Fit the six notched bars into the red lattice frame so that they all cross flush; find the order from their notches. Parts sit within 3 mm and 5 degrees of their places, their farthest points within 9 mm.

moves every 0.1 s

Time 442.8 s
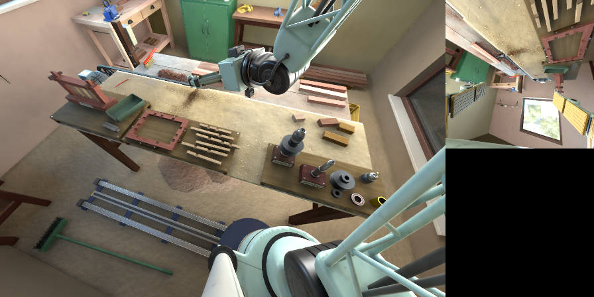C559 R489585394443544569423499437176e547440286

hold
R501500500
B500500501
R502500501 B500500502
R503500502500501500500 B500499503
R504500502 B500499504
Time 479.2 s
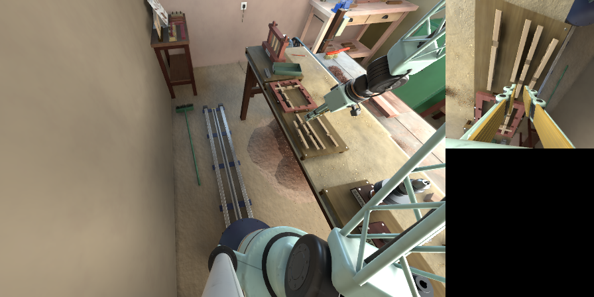C559 R621647391488593535406501466022e605463316

R501501482504508502500
R501502484504508502500
R501507486503506501500
R501511490502505501500
R500515493
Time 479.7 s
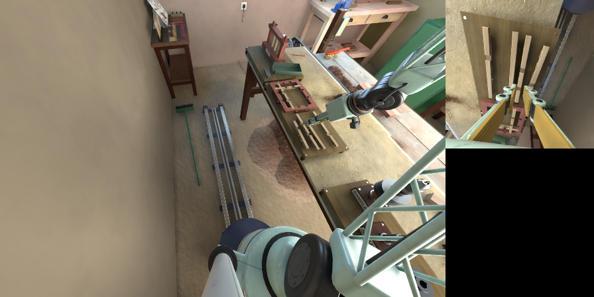C559 R622649384491590543402500478022e608462313

R500516496500502500500
R500512498
R500508500500500500500
hold
hold
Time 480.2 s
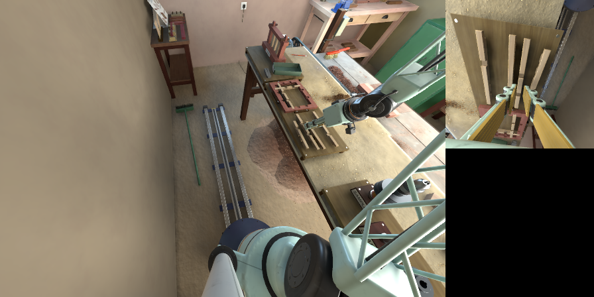C559 R622654383491590543402500480021e611466317

hold
hold
R499502500
R499505501
R499508501
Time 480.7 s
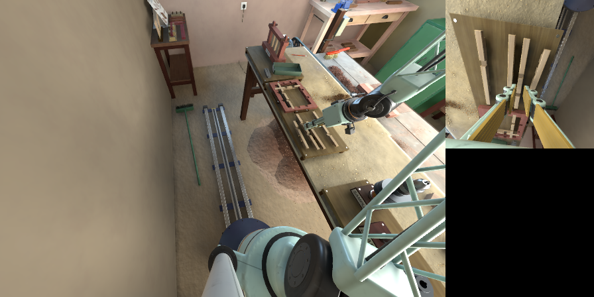C559 R622655383491590543402500480022e611466317

R500510501
R500510500
R500510500
R500508500
R500505500
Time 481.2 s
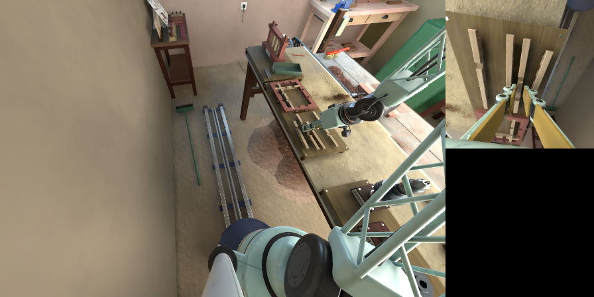C559 R622660383491590543402500480022e614470321

R500503500
hold
hold
R500500500500500500478
hold
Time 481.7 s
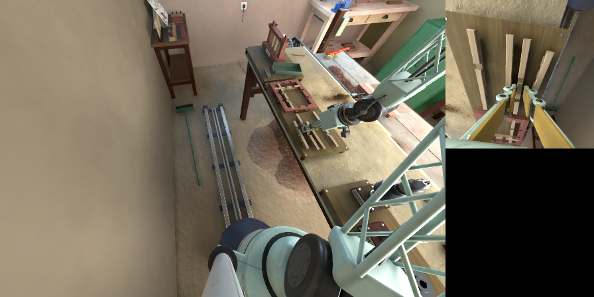C559 R622661383491590543402500479020e614470322

hold
hold
hold
hold
hold
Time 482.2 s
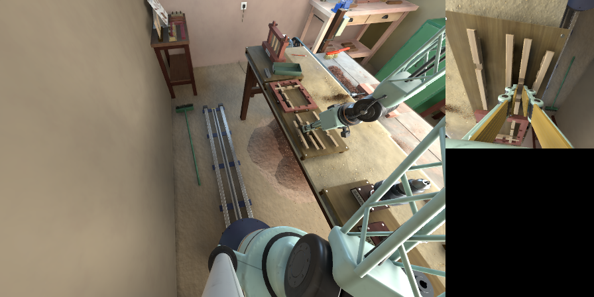C559 R622661383491590543402500479013e614470322

hold
R500495500
R500489500
R500480500
R500474501500498500500
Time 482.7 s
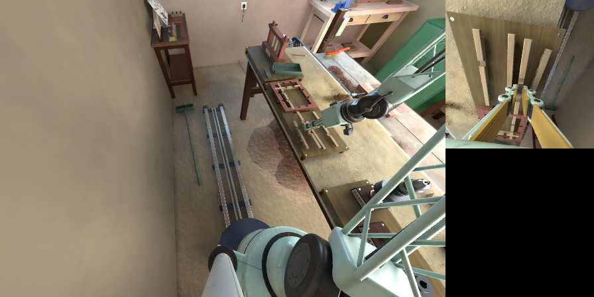C559 R622655383491590543402500479013e612467318

R499474504500495501500
R499480508500491501500
R499491512500487501500
R499497515500483501500
R498500516500481501500
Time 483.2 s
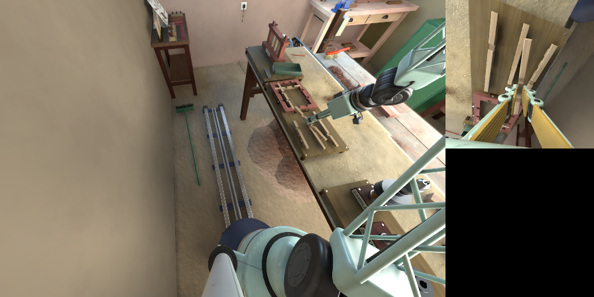C559 R621648389481590540409499459013e610464314

R498500516500480502500
R498499516500481501500
R499499516500481501500
R498500516500481501500
R499501517500480501500
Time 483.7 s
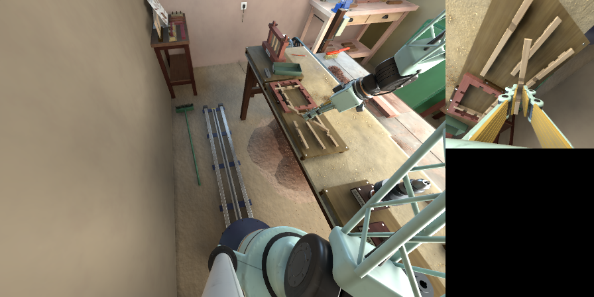C559 R620648397467590529429497430013e614470320

R498500517500480501500
R498500517501481501500
R498500516501481501500
R498500516500481501500
R498500517500481500500
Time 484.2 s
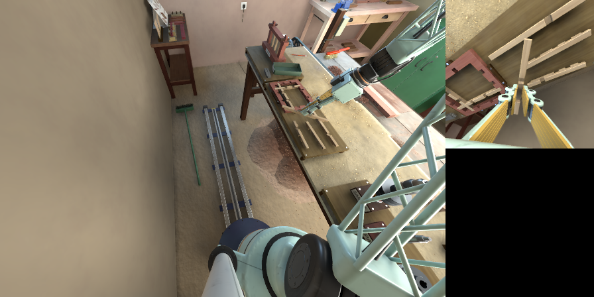C559 R619648405458590514459495409013e617478330

R499501517500481500500
R499500517500481500500
R498500517500482501500
R498500517500482500500
R498501516500481500500
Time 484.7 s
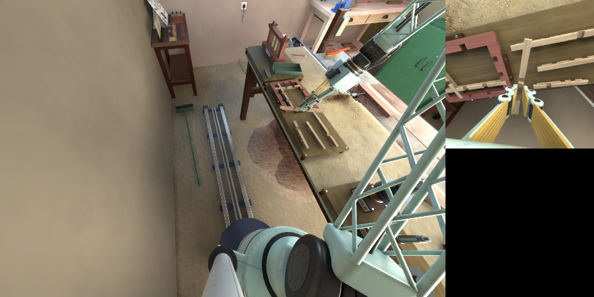C559 R619648414456590498493494400013e616488340

R498501516499481500500
R498501517499481500500
R498500517499481500500
R498500516500481500500
R499501516500481500500
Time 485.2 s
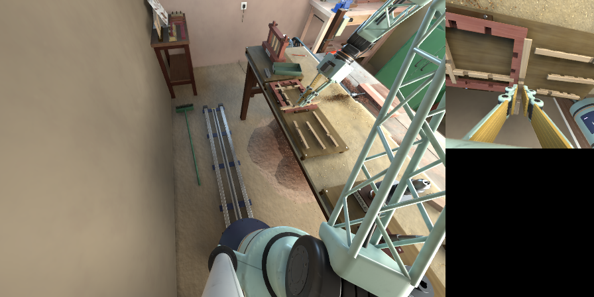C559 R618648423459589481528492404013e613499352

R498501516500481500500
R498501517499480500500
R498500517499480499500
R498501517499481499500
R498501516500481499500
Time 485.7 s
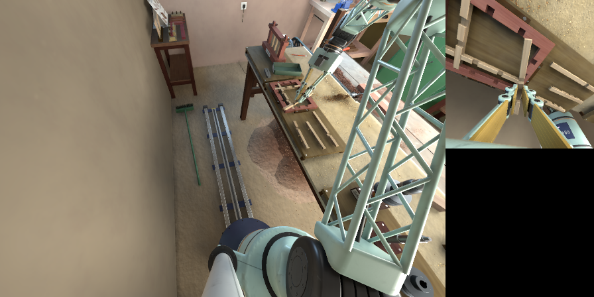C559 R617648431469589467559491420013e608512363

R499501517500481499500
R499501516500481499500
R499501517500481499500
R498501516499480499500
R498500516499480499500
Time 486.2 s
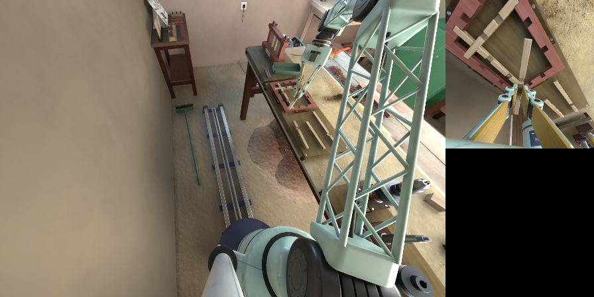C559 R616648440483589458583490446013e600523372

R498501516500480499500
R499500517500481498500
R499500517500481498500
R499501517500481498500
R499500517500480499500
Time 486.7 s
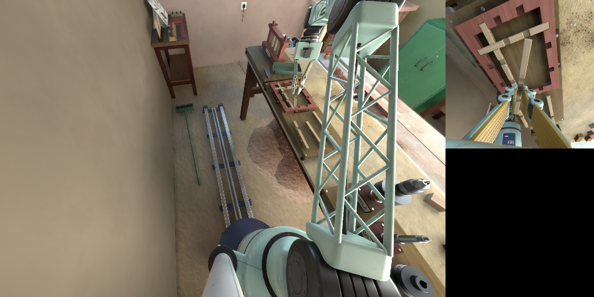C559 R616648449500589454597489478013e592532378

R498501516500480499500
R499501516500480498500
R499500516501482498500
R499501515501483498500
R499504512501486499500
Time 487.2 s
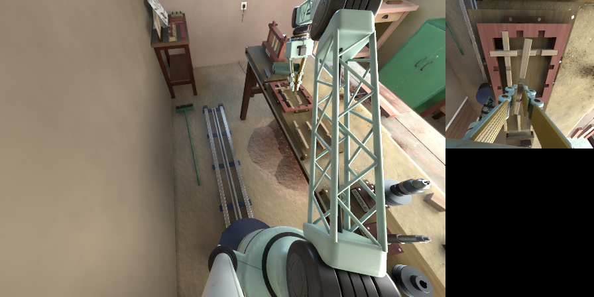C559 R615648457516589457599487511013e583537382

R499509509500489499500
R500514506500493499500
R499516503501496500500
R500512501
R500508500
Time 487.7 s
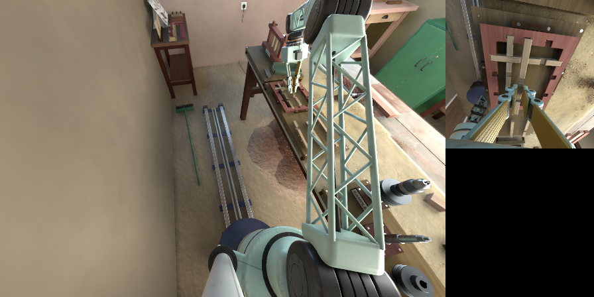C559 R615655459521589459597486520013e581540384

hold
R500501500
hold
hold
R500502500500500499500
R501505500
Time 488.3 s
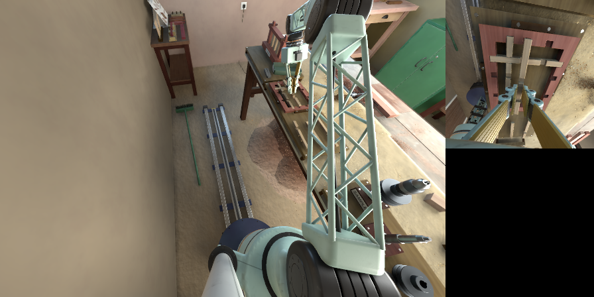C559 R615656459521589459597486519013e581540384

R501507500
R500506500
R500505500
R500504500
R499503500
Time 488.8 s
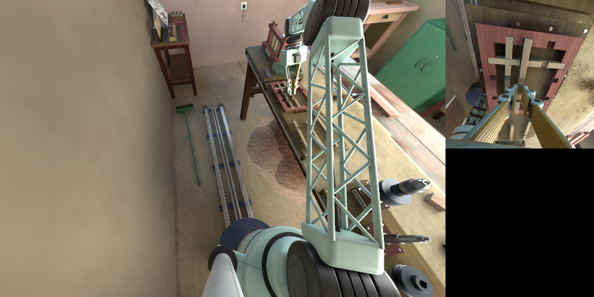C559 R615658459521589459597486519013e581542384

R498502500499500502500
R499503500499500504500
R501504500499500507500
R503503500499500509500
R504504500498500509500
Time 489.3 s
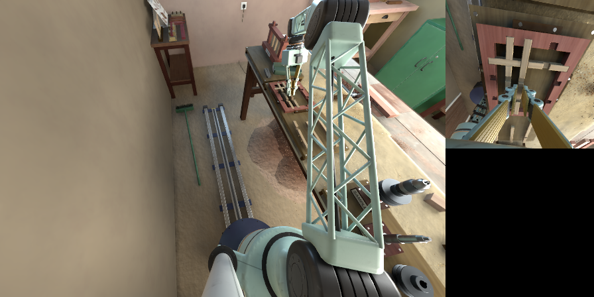C559 R615660459514590458598494520013e584545385

R503503501499500506500
hold
hold
R500500500500500500500
hold
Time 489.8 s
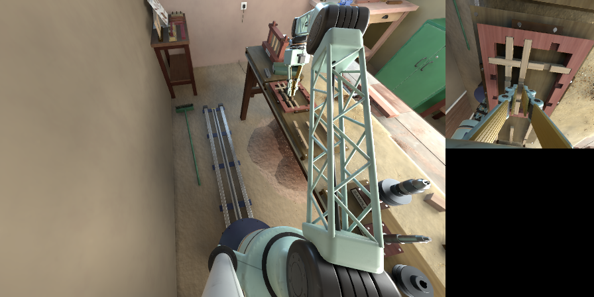C559 R616661459509590457598500520013e587549385

hold
hold
R500500500500500500510
R500500500500500500508
hold
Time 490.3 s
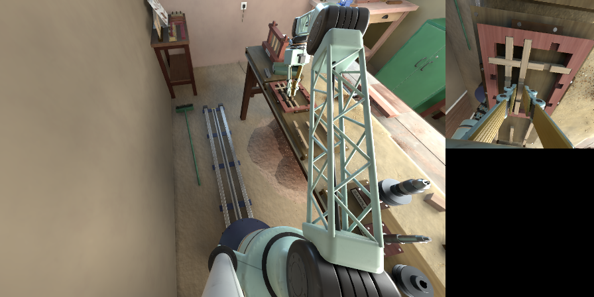C559 R616661459509590457598500520024e587549385

hold
hold
R500497500
R500492499
R500483498500500499500
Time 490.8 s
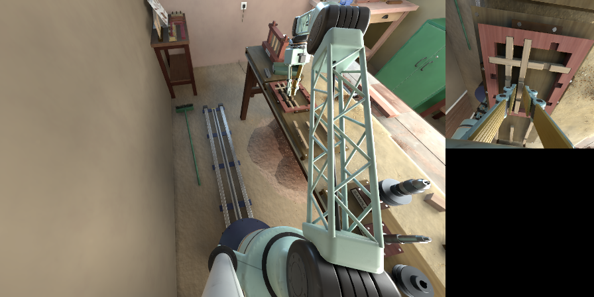C559 R616659459509590457598500520021e587548385

R500474496500500498503
R499472489501499495500
R499475480502498493500
R498483474504497491500
R499491472506496491500
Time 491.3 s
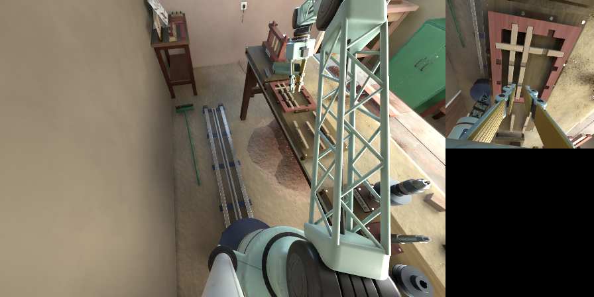C559 R616648452518590460597490522024e582527378

R498496469507495491500
R498497467508494492500
R497498465509494493500
R498499464511494494500
R498499462512493496500
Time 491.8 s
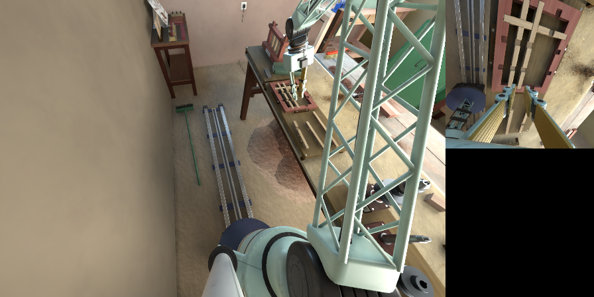C559 R615647434535591478592472529025e574497361

R497498460513493499500
R497498457514493502500
R497499454516494505500
R497500453516496508500
R497499454515497511500
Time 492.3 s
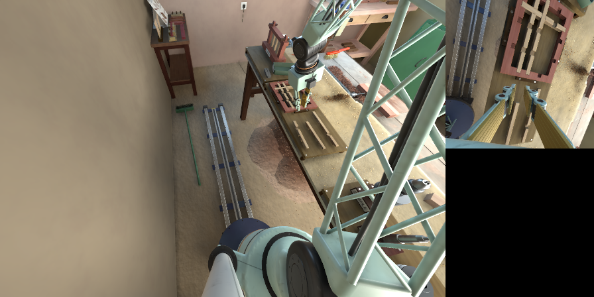C559 R614647412533594508589466531024e575471338

R498500457514499513500
R499500460513501514500
R499501468509502513500
R499502479505502509500
R500505487503502506500
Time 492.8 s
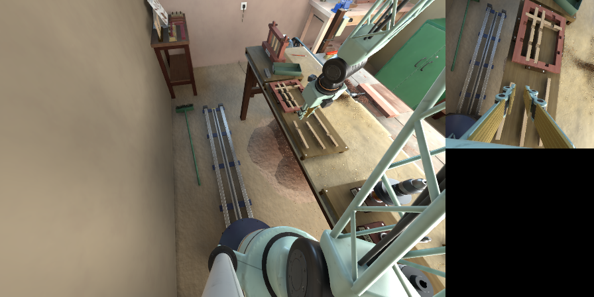C559 R612645395514595529594478525024e585460320

R500506488503502505500
R499504487503501505500
R497504486503501506500
R497503483504502508500
R497503477506504511500
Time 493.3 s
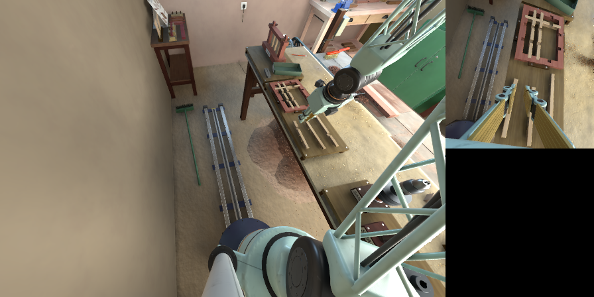C559 R612646388506594535597486520025e591458316

R498505477506504512500
R499510481505503510500
R499516487503502507500
R499518492502501505500
R499515497
